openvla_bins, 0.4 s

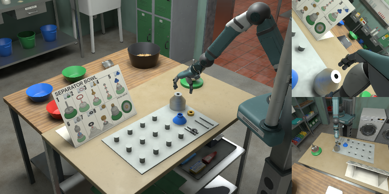R 207 -44 1881, 1 83 56, -84 -30 45, 78, tips 16 1 124, 24 93 125, 6 93 125. Base. Camera 1158, 0 -83 -55

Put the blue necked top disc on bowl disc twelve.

117 184 85 127 101 110 206 128 128 128 128 128 128 128 128 128 128 128 128
